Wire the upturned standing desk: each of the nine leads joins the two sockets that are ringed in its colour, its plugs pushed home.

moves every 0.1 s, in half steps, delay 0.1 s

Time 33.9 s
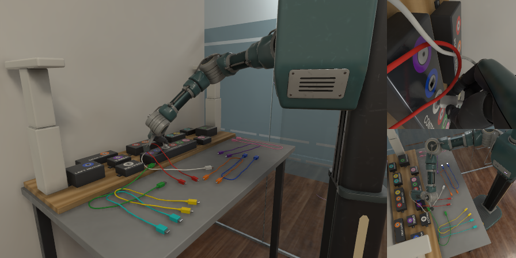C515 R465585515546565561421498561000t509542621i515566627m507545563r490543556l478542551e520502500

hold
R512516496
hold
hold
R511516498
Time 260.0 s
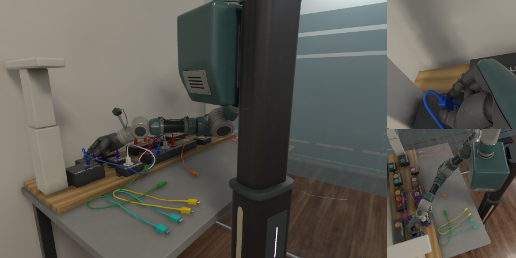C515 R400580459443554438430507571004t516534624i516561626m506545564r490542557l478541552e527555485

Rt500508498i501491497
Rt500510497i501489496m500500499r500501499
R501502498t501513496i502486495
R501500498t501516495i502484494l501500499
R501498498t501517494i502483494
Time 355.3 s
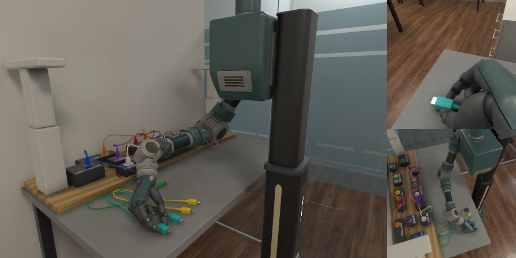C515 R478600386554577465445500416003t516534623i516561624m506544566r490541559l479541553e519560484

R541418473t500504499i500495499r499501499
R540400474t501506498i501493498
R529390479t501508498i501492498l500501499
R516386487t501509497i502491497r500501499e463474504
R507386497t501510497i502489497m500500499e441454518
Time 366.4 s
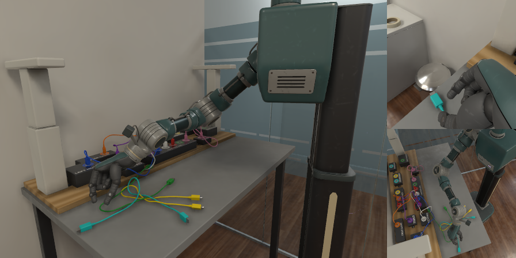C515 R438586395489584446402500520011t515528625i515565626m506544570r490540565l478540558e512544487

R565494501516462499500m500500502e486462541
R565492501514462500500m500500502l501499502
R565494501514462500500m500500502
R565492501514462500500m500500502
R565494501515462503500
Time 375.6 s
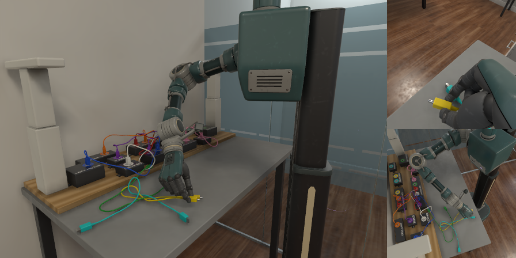C515 R495592406540591486466500406002t515533624i516557625m507544565r490541558l478540553e489511508

R451504444500538500500t501507498i501493498m500500501
R443518453500538500500t501509498i501492498m500499500l500501500
R444530461500538500500t501510497i501490497m500500499r500501499l500501499
R452536467500536500500t501511497i502489496m500500498
R469544478500530500500t501512496i502487495
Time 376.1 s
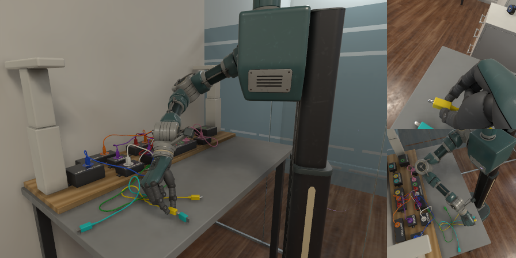C515 R481593392534590474438501421002t516534624i516557626m507544565r490542557l478541552e492525502

R483542486499524502500t502514496i503486495r499501499l500500499
R495528494t502512497i502489496
R499512497502506501500t501508498i501493498
Rt500506498i500494498l501500501
R504500498500500500500m500500501r500499501
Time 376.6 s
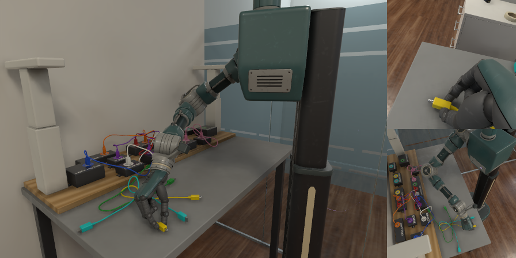C515 R476601389529590468426500433002t516534624i517557626m507544563r490543556l478542551e498537499

hold
R503500499m500500502r500499501
Rt501505499i501495499m500500501
Rt500502500i500498500m500500499
Rt500499500i500501500m500500499r500500499
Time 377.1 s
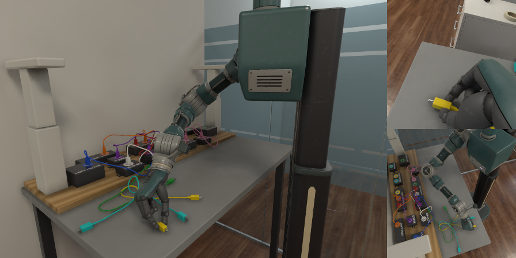C515 R476601389529590468425500434003t516533624i516557626m507544565r490542557l478541552e499537499

Rt500499500
Rt500498500i500502500
Rt500498500i500502500
Rt500495500i499507500m500500501r500500501l500499501
Rt500490500i499512500m500500502r500498503l500500503
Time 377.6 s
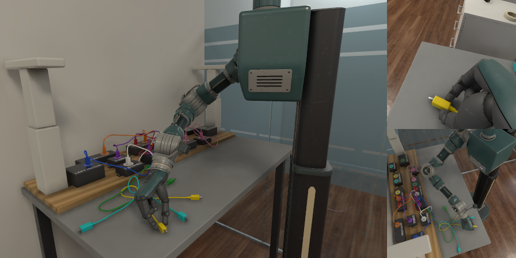C515 R476601389529590468425500433006t516531625i516559626m507544564r490542557l478541552e499537499

Rt499489500i499513500m500499507r500499506l500498505
Rt500493500r500499505l500499503
Rm499499505
Rm499500504r500500502l501500502
Rm500500502r500500502
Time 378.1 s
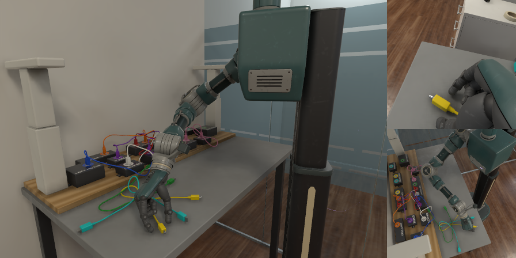C515 R476601389529590468425500433024t515519625i515574626m507543571r490540563l478540556e499537499

Ri500500499m500501502r500500502
Rr500500502l500500501
hold
R501496498l500500501
R501488498
R501476498
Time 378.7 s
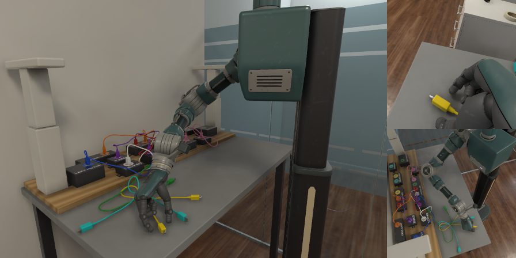C515 R476601389529590468425500433025t515519625i515574625m506544574r490540566l478540559e499537499

R507464505502500501500
R516456516504498505500
R539462542512496511500e506482543
R559472563517496514500e520486555
R557482562515496513500e525490552
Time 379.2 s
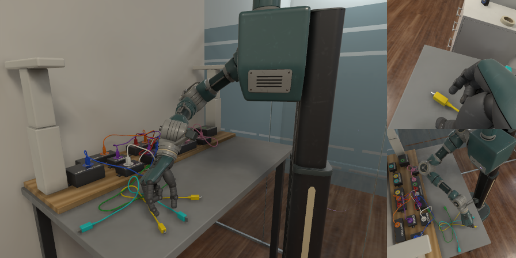C515 R482592395525593474427500432025t515519625i515574625m506544574r490540566l478540559e499534504

R542490544510496510500e519494535
R522498520507498505500e509496518
hold
hold
hold
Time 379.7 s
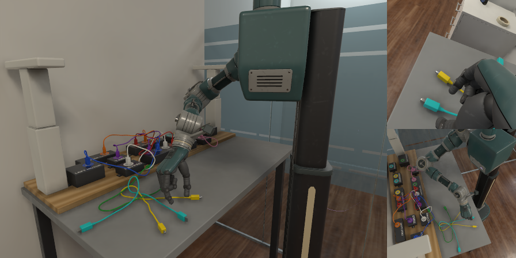C515 R489590404519596480427500431025t515519625i515574625m506544574r490540566l478540559e503533512

hold
hold
R476466513
R451434529498500499500
R437418539497500498500
R438418537497498498500e478410536
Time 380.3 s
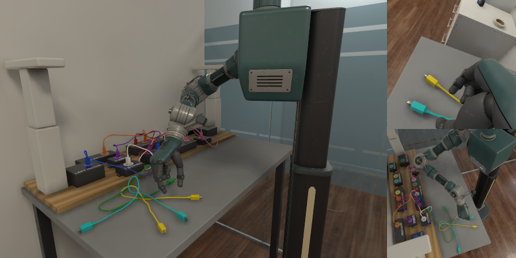C515 R482581408520596479428500431025t515519625i515574625m506544574r490540566l478540559e501527515

R439416535497498498500e482408533
R439416535498500496500e488414528
R440420537498500496500e495420525
R442420535
R442418535497500498500
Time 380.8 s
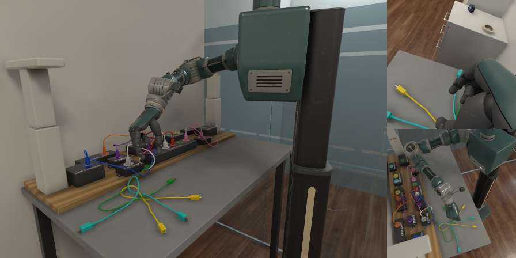C515 R466560418522595477428500430025t515519625i515574625m506544574r490540566l478540559e497505523

R442418535498500496500
R440418537498500496500
R440420537498500496500
R440420537497500498500
R442420535497500498500
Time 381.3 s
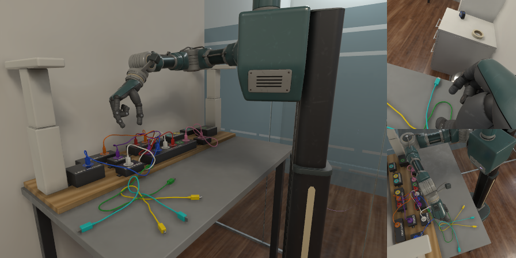C515 R451539428525594475428500431025t515519625i515574625m506544574r490540566l478540559e498492527

R442418535498500496500e493472495
R442420535498498496500
R440420534497498498500
R442422535497500498500
R442420535498500496500
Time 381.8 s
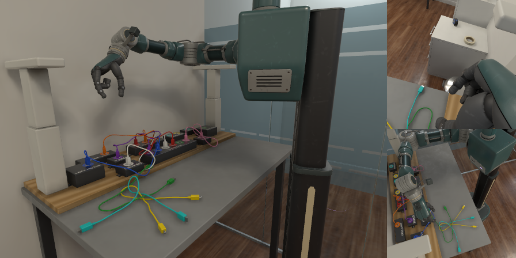C515 R435518438527592472429500430025t515519625i515574625m506544574r490540566l478540559e497485526

R442418535e478466468
R442420535499500497500e477460462
R442420535497500498500e474462457
R442420535497500498500
R443422533497500498500
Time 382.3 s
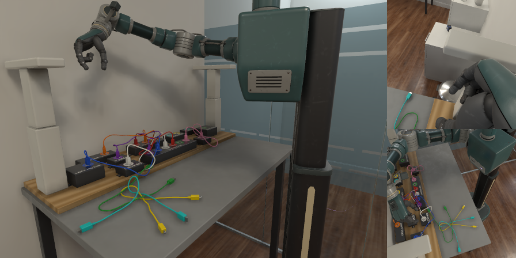C515 R419496448530591470429500430025t515519625i515574625m506544574r490540566l478540559e491477517

R451434529
R458442525499500497500
R464450524
R471456517
R484472509500500500500e483466395
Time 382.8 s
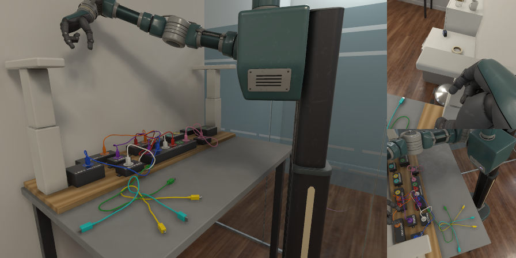C515 R406480456531590469429500429025t515519625i515574625m506544574r490540566l478540559e484466499

R498488503e489480424
R504498501e496494463
Re497500491
hold
hold
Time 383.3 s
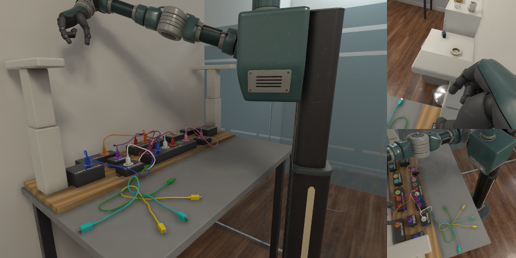C515 R404477457531590469429500429025t515519625i515574625m506544574r490540566l478540559e481461484

hold
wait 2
R512508494
R518518488
R529532486
R538542477501502503500e522538591
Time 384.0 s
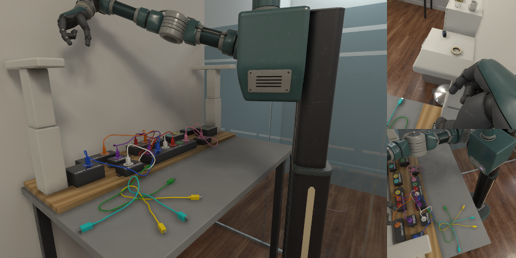C515 R405479456531590469429500429025t515519625i515574625m506544574r490540566l478540559e482464493

R549558468502502504500e528540590
R559570461
R561574457502500501500
R560574459503500502500
R560574459502500504500
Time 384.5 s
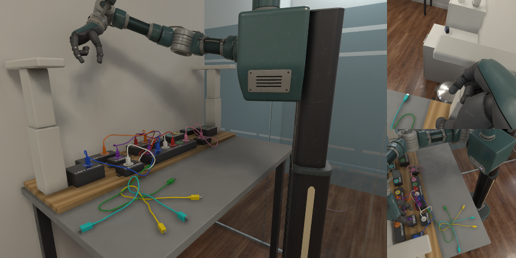C515 R418495449530591470429500430025t515519625i515574625m506544574r490540566l478540559e490475515

R560576459502500504500e524532539
R560576459e519524528
R560574459503500502500e519526525
R559576461e513532519
R559572461503500502500e511522515
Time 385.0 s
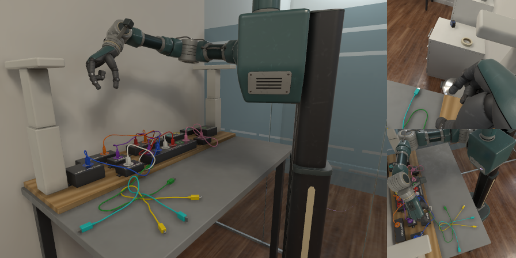C515 R433515439527592472428500430025t515519625i515574625m506544574r490540566l478540559e496483525

R559578461503500502500
R560576459502500504500
R560576459
R559576461503500502500
R559576461503500502500e498522496
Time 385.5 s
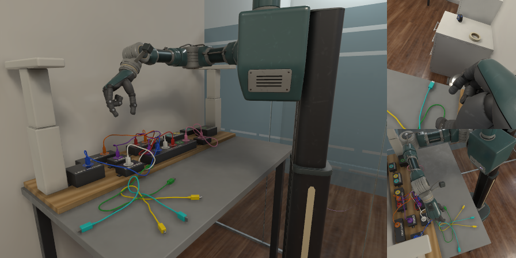C515 R447533430525593474428500430025t515519625i515574625m506544574r490540566l478540559e498490527

R559576461503500502500e494522491
R559576461503502502500
R561576462503502502500
R562576460502500504500
R562578460502500504500
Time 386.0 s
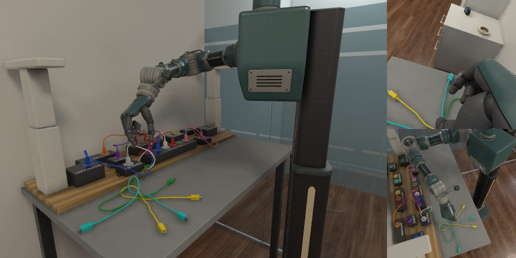C515 R463555420524594476428501431025t515519625i515574625m506544574r490540566l478540559e497497525

R560576459503500502500
R559576461503500502500
R559576461502500504500
R561578462502502504500e513578470
R554570464503502502500e514570469
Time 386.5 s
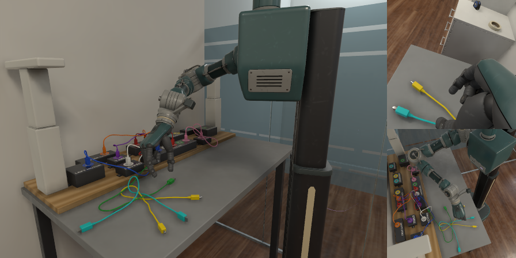C515 R478575410521595478428500431025t515519625i515574625m506544574r490540566l478540559e498517518

R546558469503500502500e517560473
R535544478e516546480
R525532486e512530486
R513518492502500501500
hold
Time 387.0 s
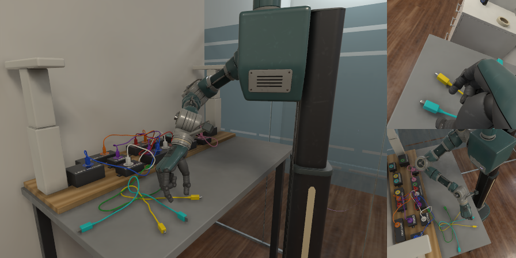C515 R489589403520596479427500431025t515519625i515574625m506544574r490540566l478540559e501531512

hold
hold
R507510493490498490500
R512522489478498480500
R512530489472496473500
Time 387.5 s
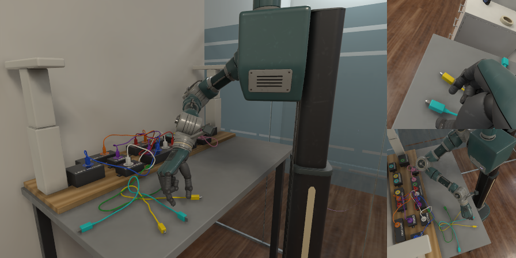C515 R490590402522595478428501431025t515519625i515574625m506544574r490540566l478540559e502532512

R512530489474496475500
R507534493484498484500
R507536497
R509526504
R510512507
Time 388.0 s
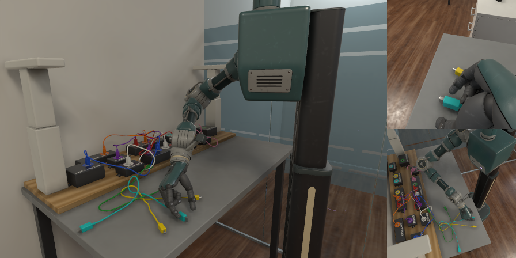C515 R493599400538585463429501429025t515519625i515574625m506544574r490540566l478540559e504533513

R510500510
R511496508
R513494509
R513494509
R511494508
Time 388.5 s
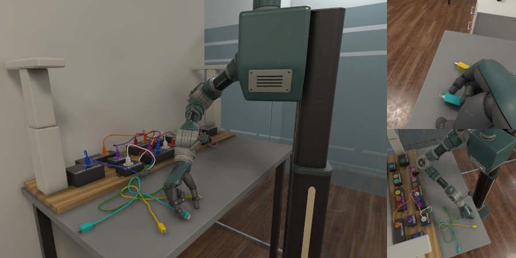C515 R496599403538585463429500429025t515519625i515574625m506544574r490540566l478540559e507534515

R510494507
R505486503
R502476501501500503500
R495470497509500511500e493492500
R490472498522500520500
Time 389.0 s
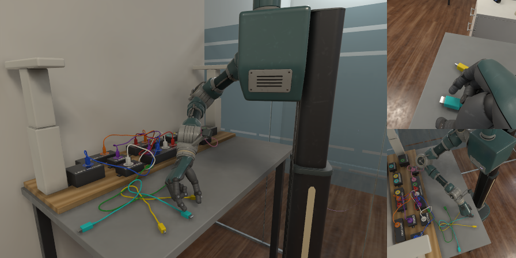C515 R497595405536586463429500429025t515519625i515574625m506544574r490540566l478540559e508533518

R485470494528500527500
R485472494526500525500
R490482498516502516500
hold
R502500501502500501500
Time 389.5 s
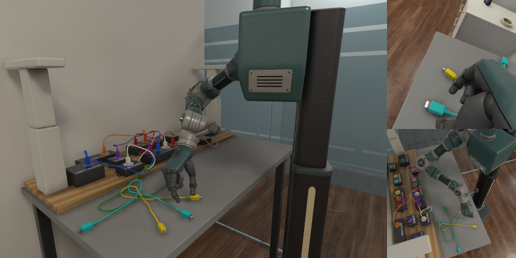C515 R493590405520596480429500430025t515519625i515574625m506544574r490540566l478540559e504533514

hold
R502498497t499503500i500498500
R501492496t499506500i500496500
R501484496t500505500
R501474498500494500500t500504500i500496500
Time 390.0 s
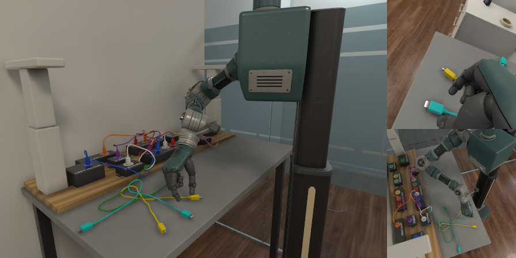C515 R493589405520596480429500430021t515522625i515573625m506544574r490540566l478540559e504532514

R501470498500490500500t500501500i500500501
R498486499500488500500t500505499i500496500m500500499r500500499
R501508498500490500500t500501500i500498500m500499500r500499500
R501526498500494500500t500503499i500495499r500500499
R501532498t500499500i500499500m500500501r500500501
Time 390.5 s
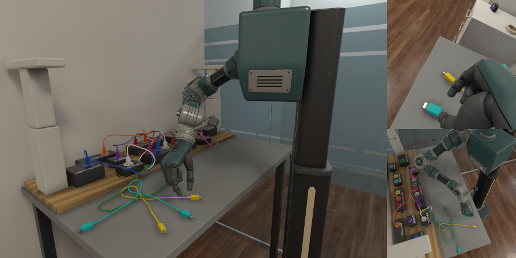C515 R493586405521596482435500424014t515527624i515569625m506543574r490540566l478540559e501528515

R501522498500498500500r500501500
hold
hold
R502500497
Rr500499500
hold
hold
R502500497
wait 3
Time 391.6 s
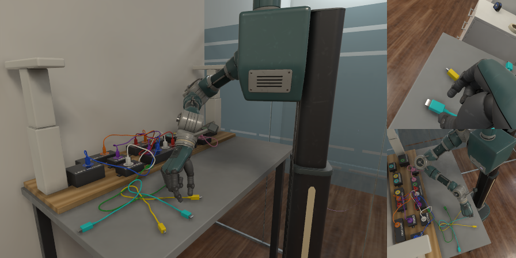C515 R493590405522596482435500424014t515527624i515568625m506543575r490540566l478540559e502530514

R501514496491500489500e499494504
R499528494480500476500e497488508
R496536495476498471500e491482503
R493534495476498471500
R495528494478500475500
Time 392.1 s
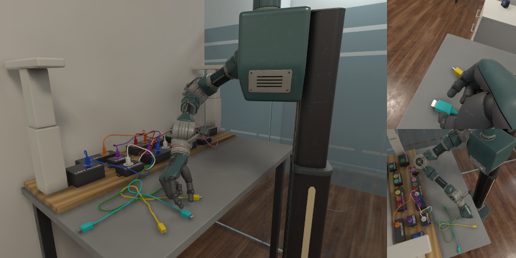C515 R493595404537588470436500423014t515527624i515568625m506543575r490540566l478540559e501528515

R504520488480498479500e441438459
R503518492484498481500e408394419
R492522502491500489500e424408420
R487524505e465460452
R503516502e491494482
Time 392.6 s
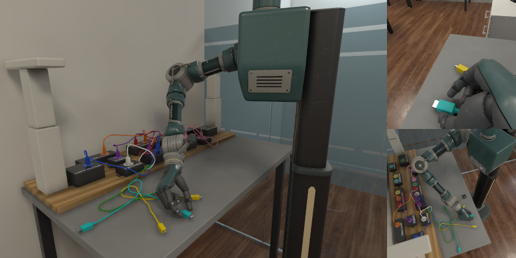C515 R492601403549577459436500423014t515527624i515568625m506543575r490540566l478540559e486510502

Re497500493
Re499502497
Rt498498501e501504498
Rt498497501i499499500e499502497
Re499502497
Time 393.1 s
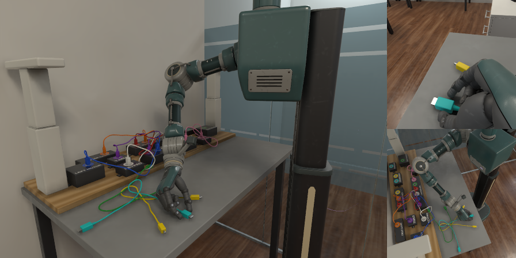C515 R492602404550576458436500423013t516528624i515568626m506543575r490540566l478540559e485510500

Re501506498
Rt497496501e502504501
Re501506498
Rt497496500e499502497
Rt497495500i500499499e499502497
R503504499
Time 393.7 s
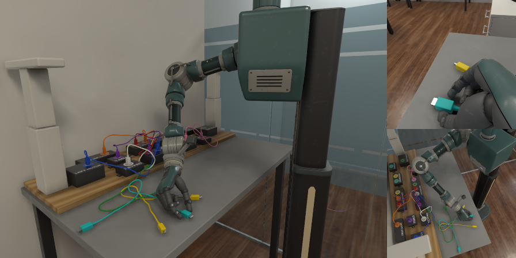C515 R492602403550576458436500423013t516528624i515568626m506543575r490540566l478540559e485509500

R499504502t496495501
R498502503
Ri500501501
Rt495497500
hold
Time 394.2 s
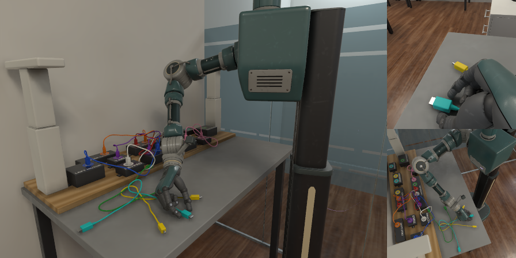C515 R491602404550576459436500423015t517525625i515567625m506543575r490540566l478540559e484508499

Rt496501500i500498500
Rt498506500i500494500
hold
Rt498507499i500494499
Rt498507499i500493500
hold
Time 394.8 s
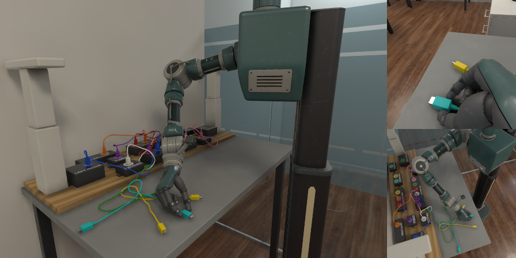C515 R491602404550576459436500423008t517529625i515562626m506543575r490540566l478540559e484508499

Rt498502499i500498499
Rt499508497i501494497m500500498r500501499l501500499
Rt500514496i502488495m500500497r500500497l501500497
Rt500516495i502486495m500500497
Rt500516495i502486495m500500497r500500497l501500497
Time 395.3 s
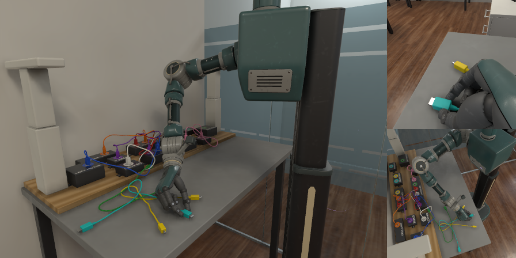C515 R491602404550576459436500423005t517532624i516559625m506544573r490540565l479540558e484508499

R503490495i502485495m500500497r500500497
R503474495m500500497r500500497l500500498e511502527
R503450499502502501500t501511497i502489496m500500497r500500497l500500498e515490542
R503434507t500506499i501494498m500500497l500500498e516476547
R505440525506502502500t500507498i501493498m500500497r500501498l500501498e527482560
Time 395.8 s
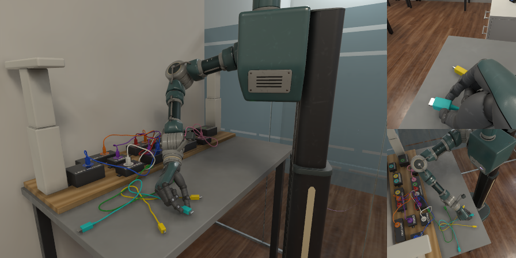C515 R491597404549577459436500423004t516532624i516559625m506544568r490540560l479540554e486508504

R508460545511504505500t501510497i501491497m500500497r500501498l500501498e544500577
R508480537509502504500t501509498i501492498m500500497e534504553
R504492515t501507498i501493498m500501498r500501499l500501499e512498521
Rr499502499e497494498
Re497494498
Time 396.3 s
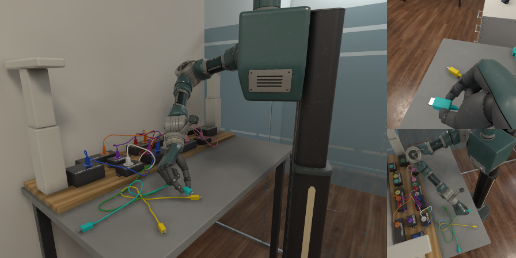C515 R492587412546580462434502424005t516532624i516560626m507544564r490541557l478541552e494507518

Re498496499
Re498498499
Re498498499
Re497496498
hold
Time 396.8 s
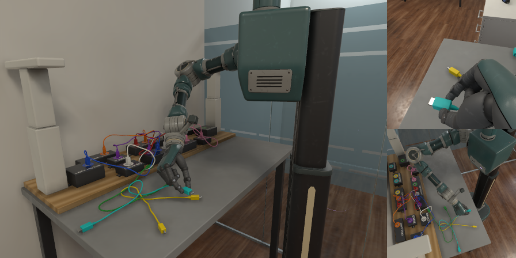C515 R492587412547580463435503424005t516532624i516560626m507545564r490542557l478542551e494507518

B500500493
B500499479
B501499461
B501498445
B501498435
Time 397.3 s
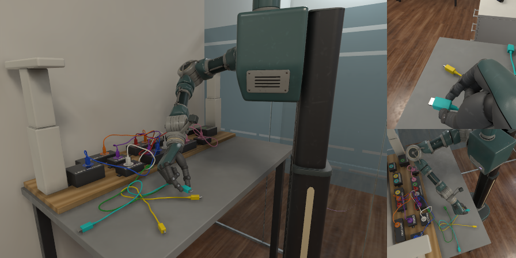C515 R491587416545580460431503428005t516532624i516560626m507545564r490542557l478542551e499507522

B501498431
B501498432
B501498438
B501498449
B501499464
